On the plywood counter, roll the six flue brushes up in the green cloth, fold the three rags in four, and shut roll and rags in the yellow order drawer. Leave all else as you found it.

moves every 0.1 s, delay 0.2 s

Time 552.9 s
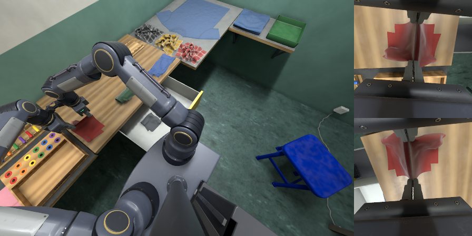C567 R378653324494600493423500564002e456564331 L363653305505600507577500436002e385571229 E445566

R506481502 L506481501
R505484501 L505484501
R504487501 L504487500500499500500
R503493500 L502492499
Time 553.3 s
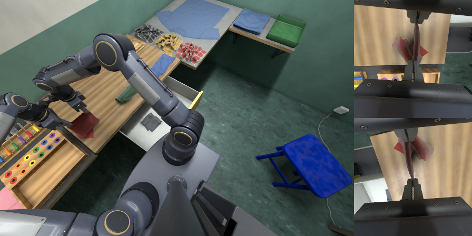C567 R381644324494600493423500563002e459560331 L365644305505600507577500436002e387567229 E445566

L501497499
hold
R501499500
hold
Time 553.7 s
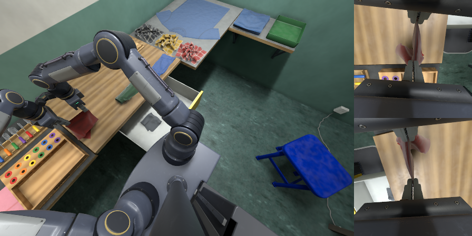C567 R381642324494600493423500563002e460559331 L366641305505600507578500437002e388566228 E445566

hold
hold
hold
hold
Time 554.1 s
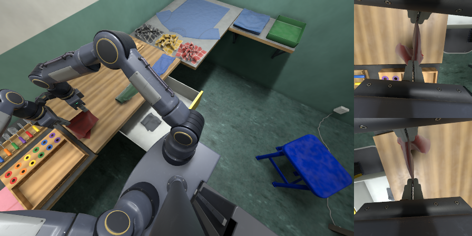C567 R381642324494600493423500563002e460559331 L366642305505600507578500437002e388566228 E445566

hold
hold
R499495498500499500500 L499495498
R497490496 L497490496
R494484494 L494483493500499500500
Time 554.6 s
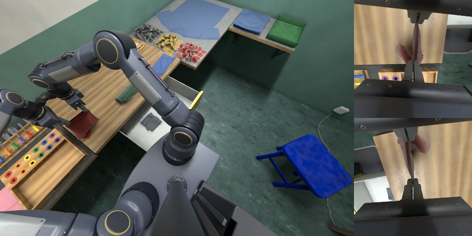C567 R381642324494600493423500563002e460559331 L366641305505600507578500437002e388566228 E445566

R491478492501499500500 L491478490
R489476490 L490476489500499500500
R489477490500499500500 L490476489500499500500
R492482493500499500500 L493481492
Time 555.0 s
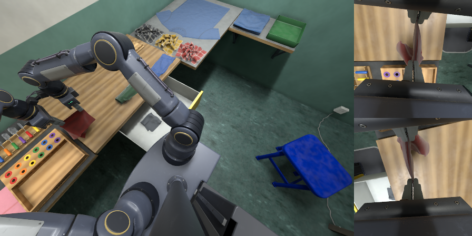C567 R378634322494600493422499562002e458559328 L363634302506600507578500438002e389563225 E445566

R495487496 L495487494499499500500
R499493498 L498493497
R501497499
hold
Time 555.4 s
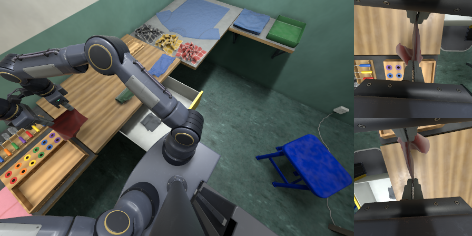C567 R374628319494600493421500561002e456559325 L359627299506600507579500439002e390562224 E445566

hold
hold
hold
hold
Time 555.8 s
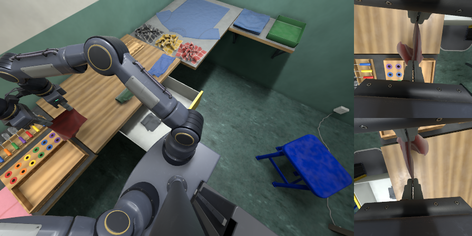C567 R374628319494600493421500561002e456559325 L359627299506600507579500439002e390562224 E445566

hold
hold
hold
hold
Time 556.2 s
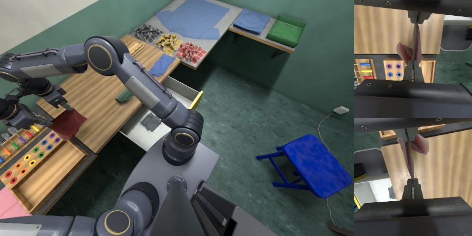C567 R374628319494600493421500561002e456559325 L359627299506600507579500439002e390562224 E445566

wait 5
R501500500 L501500499
R501503501 L501504500
R501508502 L500509501501500500500
R501516504 L500516503502500499500
R501521506 L501522506502500499500
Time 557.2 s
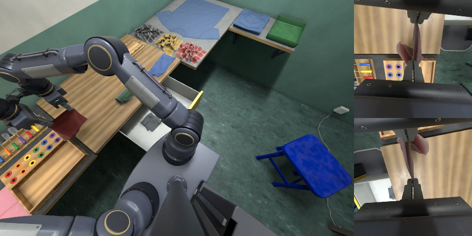C567 R374629319494600493421500561002e456559325 L359629300506600507579500439002e389563224 E445566

R504522510 L504524509502500499500
R508518514501499500500 L508522513502500499500
R512515516502499499500 L511520516502500499500
R513514517502500498500 L513519517502500498500e495515512
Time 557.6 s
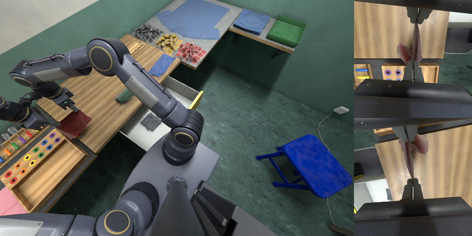C567 R375638323495600494421500561002e456562328 L360639303508599510579500439002e387567226 E445566

R514513518502500498500 L514518518502500498500e496515512
R514512519502500499500 L514516519502500499500e498513513
R515509519503500499500 L515514519502500499500
R515507519503500498500 L515513520503500498500
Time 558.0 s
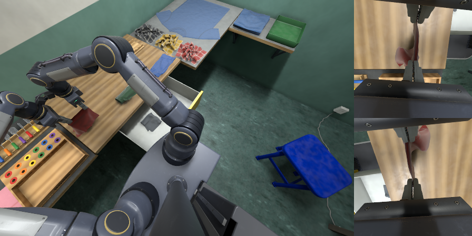C567 R380644331497600496421500561002e458562332 L366647311510599513579500439002e386572231 E445566

R516505520503500497500 L516512520503500498500
R516504521503500497500 L517511521503500498500
R516504520503500498500 L516509520503500498500
R515504519503500498500 L515509519503500498500
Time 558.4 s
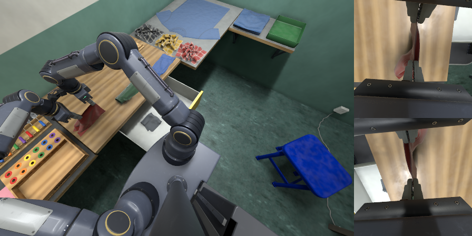C567 R386647339500600500421500561002e460561334 L372652320513598517579500439002e386576237 E445566

R512502515 L512507515
R509501510502500499500 L509505510501500499500
R505500505 L504502504
hold
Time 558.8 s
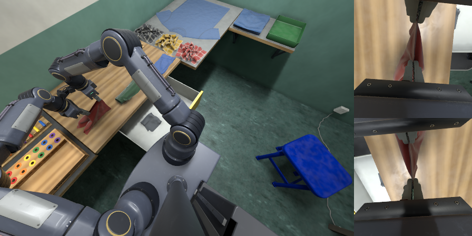C567 R391648345502600503421500561002e463561336 L377655327515597520579500439002e387579241 E445566

L500499499
hold
L501499499500500500524
hold
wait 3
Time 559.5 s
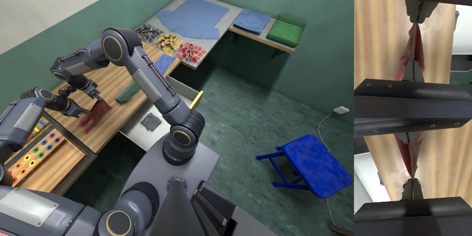C567 R391649346502600504421499561002e463561336 L377656327516597520579500438007e387579242 E445566

hold
hold
hold
L500498499
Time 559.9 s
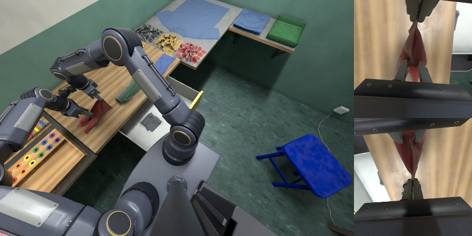C567 R391648346502600504421499561002e463561336 L377656327516597520579500438026e387579242 E445566

R501499499 L499495498
L498491496
L496485492500500501500
L492483487499500502500
L486489480494500505500
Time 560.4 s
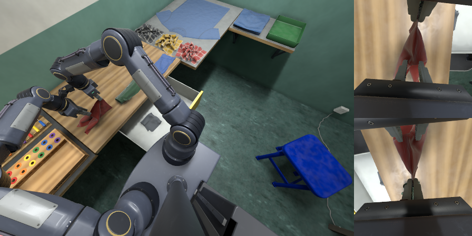C567 R391648346502600504421499561002e463561336 L376652326515597520579500439026e387577240 E445566

L481500475490500508500
L480505474488500509500
L483506476490500508500e501499502
L487504481492500506500e500501501
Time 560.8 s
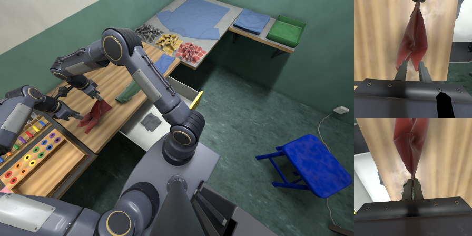C567 R391648346502600504421499561002e463561336 L369651317506599509579500439026e388573239 E445566

L491502486495500504500
L496501494497500502500
hold
hold
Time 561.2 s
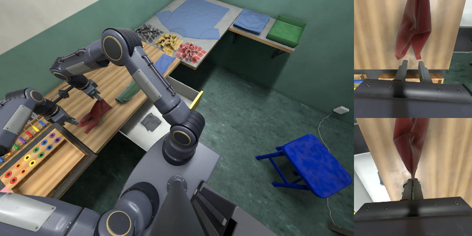C567 R391648346502600504421499561002e463561336 L364652311500600500579500438026e388573239 E445566

L501499499
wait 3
L500500498
hold
L501499499
hold
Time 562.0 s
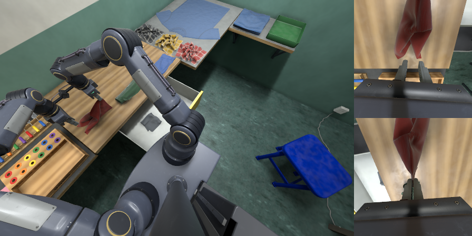C567 R391648346502600504421499561002e463561336 L364653311500600500579500438026e388573239 E445566

hold
L500500500500497500500
L499501500500495500500
L498502500500493501500
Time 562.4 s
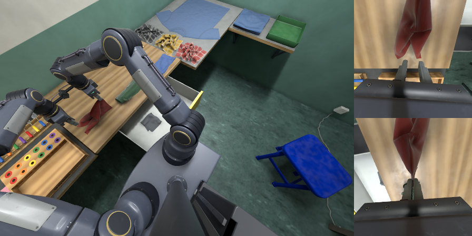C567 R391648346502600504421499561002e463561336 L364652311500600500579500439026e388573239 E445566

L497503500500491501500
L497504501500488500500
L496504501500486500500
L495505502500484500500
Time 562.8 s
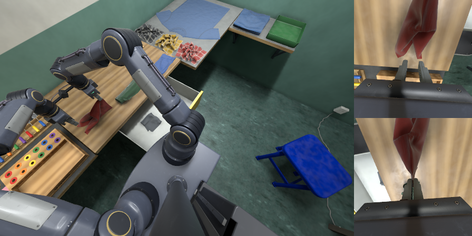C567 R391648346502600504421499561002e463561336 L363654311500600500586500448026e388574240 E445566

L494505502501482500500
L494506502501482500500
L494506501500482500500
L495506502500482500500
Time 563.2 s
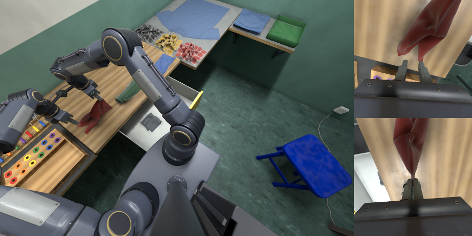C567 R391648346502600504421499561002e463561336 L360656312500600500596500471026e389575242 E445566

L494505502500481500500
L494505501500482500500
L495506501500482500500
L495506501500481501500
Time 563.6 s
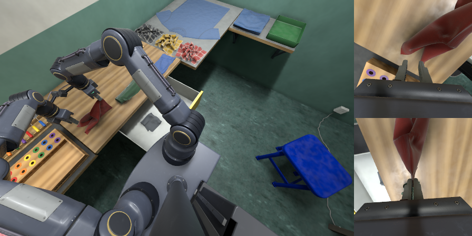C567 R391648346502600504421499561002e463561336 L357659313500600500600500497026e389578245 E445566

L494505502500482501500
L494506502500482500500
L495507502500482500500
L495506501500482500500e499511505
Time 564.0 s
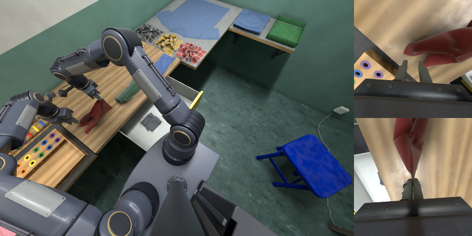C567 R391648346502600504421499561002e463561336 L355661314500600500597500523026e389580247 E445566

L496506501500482500500e499511505
L496508500500483500500e499511505
L497510501500486500500
L497516501500491500500
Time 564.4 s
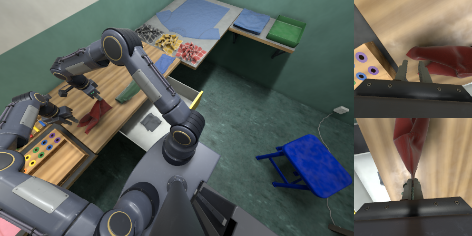C567 R391648346502600504421499561002e463561336 L353665315500600500588500548026e389584249 E445566

L498522501500495500500
L500521501500497500500
L501517500
L501510499500499501500
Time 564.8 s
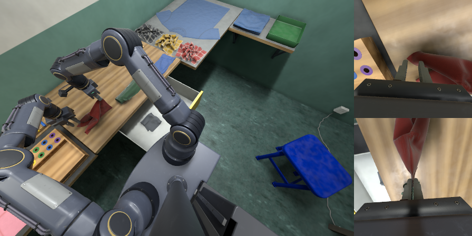C567 R391648346502600504421499561002e463561336 L351672315500600499581500558026e389589251 E445566

L501506499
hold
hold
hold
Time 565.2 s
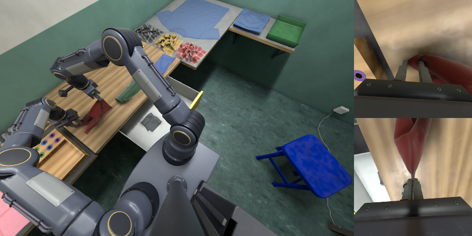C567 R391648346502600504421499561002e463561336 L351676316500600499580501560026e389591252 E445566

L502500500501500500497
hold
L503500500500500500500
L503500501
L503500501500500500497
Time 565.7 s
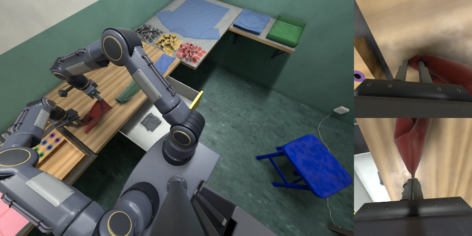C567 R391648346502600504421499561002e463561336 L352676316500600500580500559023e389591252 E445566

L503500501
L503499500500500500497
L503499500
L502499500500500500497
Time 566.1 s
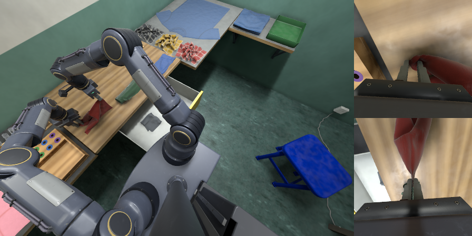C567 R391649346502600504421499561002e463561336 L353676317500600500580500559017e389590252 E445566

L502499501
L502500500500500500497
hold
L501499499500500500497
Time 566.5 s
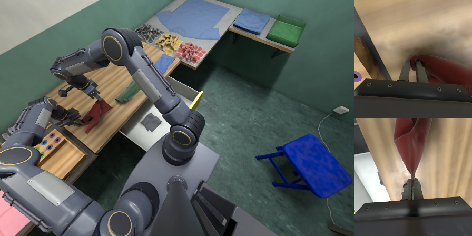C567 R391648346502600504421499561002e463561336 L353676317500600500580500559011e389591253 E445566

hold
L501500499500500500497
hold
hold
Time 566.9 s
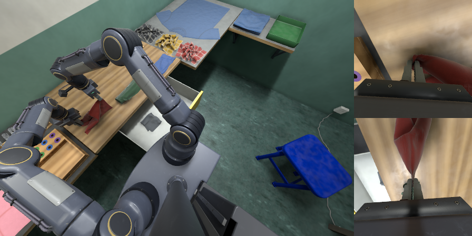C567 R391648346502600504421499561002e463561336 L353676317500600500580500559003e389591253 E445566

hold
hold
L501499499500500500504
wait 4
R501498499 L501497499
R501497499 L500495498
R501495498499501500500 L500489498
R501494498499501501500 L500484497500499500500
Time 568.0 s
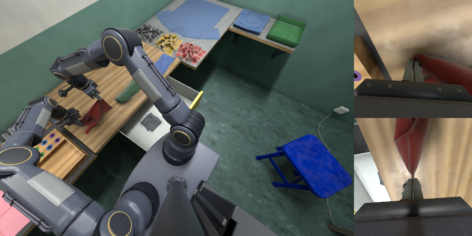C567 R391648346502600504421499561002e463560336 L353676317500600500580500559003e389590252 E445566

R501492498499501501500 L500478496
R501489498498501501500 L500474494500498500500
R502485497498502502500 L500468492
R504482496498503502500 L501464490500498500500
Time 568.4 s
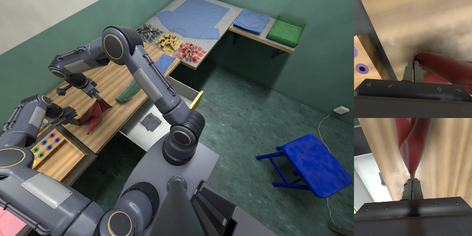C567 R391645345502600502422500562002e464559336 L353668316500600500579500561003e390585250 E445566

R505482495499504501500e508494501 L503463488500497500500
R505483495500505500500 L505463487500496500500
R506483495500505500500 L506464486500496500500
R506482494500505500500 L507465485500496500500
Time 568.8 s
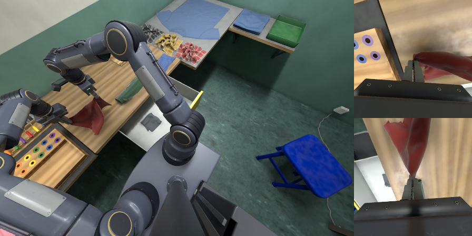C567 R393638344500600500425500566002e468556336 L354653311500600500577500564003e391574244 E445566

R507481494500505500500 L507464484500497500500e504479482
R507481493500505500500 L508464484500496500500e504480483
R507480493500505500500 L508465485499496500500e506481485
R508480493500505500500 L509465486500496500500
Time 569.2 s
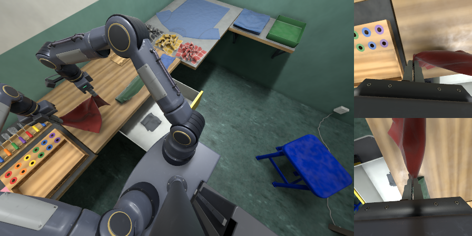C567 R395630342500600500430500572002e471551335 L356638305500600500573500568003e393563237 E445566

R509480493500504500500 L510467486500497500500
R508480493500504500500 L510470487500497500500
R507482493500504500500 L510474489
R506485495500503500500 L508479491500498500500
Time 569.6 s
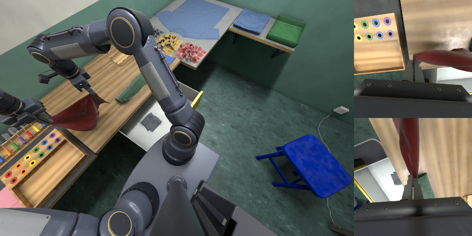C567 R398622339500600500435500576002e475547333 L360624300499600500570500572003e397555230 E445566

R505489496500502500500 L506484493500498500500
R504492497 L504489496
R503496498500501500500 L503494497
hold
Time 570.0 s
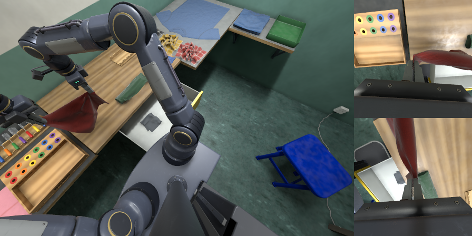C567 R400618338500600500437500578002e478545331 L362618297500600500568500573003e399551227 E445566

L501499499
hold
hold
hold
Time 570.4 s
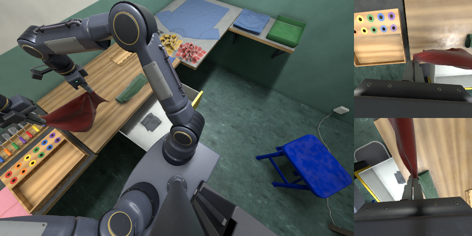C567 R400617337500600500438500578002e478544331 L363617297500600500568500573003e399551227 E445566

hold
hold
hold
hold
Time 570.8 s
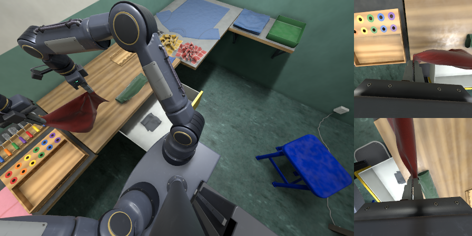C567 R400617337500600500438500578002e478545331 L363617297500600500568500573003e399551227 E445566

hold
hold
hold
hold
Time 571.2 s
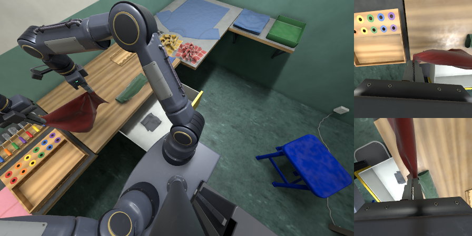C567 R400617338500600500438500578002e478545331 L362617297500600500568500573003e399551227 E445566

hold
hold
hold
hold
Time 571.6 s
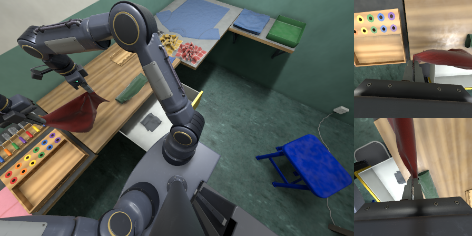C567 R400617338500600500438500578002e478545331 L362617297500600500568500573003e399551227 E445566

hold
hold
hold
hold
hold
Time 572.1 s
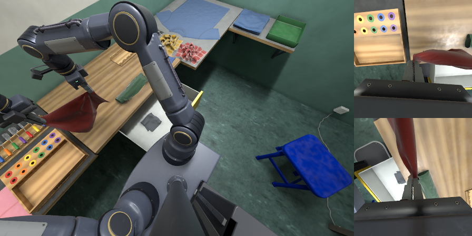C567 R400617337500600500438500578002e478545331 L362617297500600500568500573003e399551227 E445566

R504503497 L504502497
R508506494 L508506494
R512509491 L512510491
R513512490 L514513489
R513518490 L513517490
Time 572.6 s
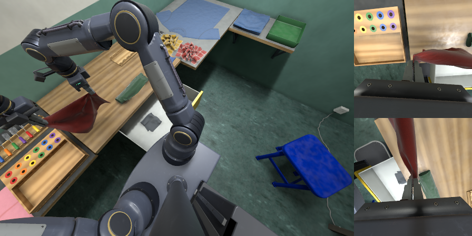C567 R403620336500600500438499578002e480543331 L365620295500600500568500573003e400549225 E445566

R510522493 L509521493
R501522500 L500522500
R491522507 L491522506
R484519512 L485520512
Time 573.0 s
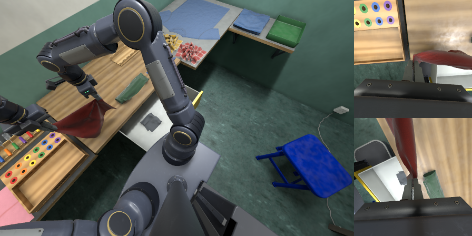C567 R406628333500600500438500578002e480543332 L368628293500600500568500573003e400549223 E445566

R483516514 L482517514
R483514515 L482514515
R482514515 L482513514
R482515514 L483514514
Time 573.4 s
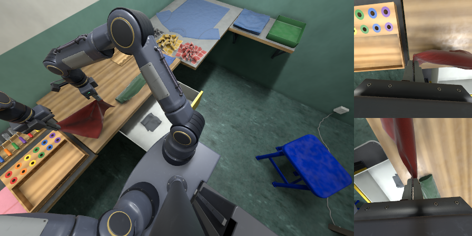C567 R399636339500600500438500578002e473550334 L361636298500600500568500573003e395557230 E445566

R482516514 L482516514500499500500
R484517513 L483517513
R485517512 L485518512
R486516511 L487516511
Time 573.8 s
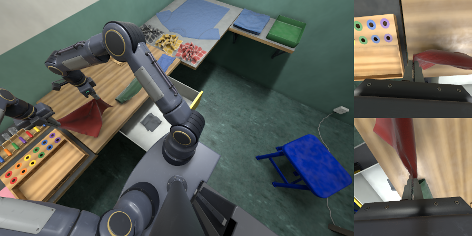C567 R391643345500600500438500578002e465558336 L353643304500600500568500574003e392566238 E445566

R488513509 L489513509
R492510507 L491510507
R494507505 L494508505
R497504503 L497504502
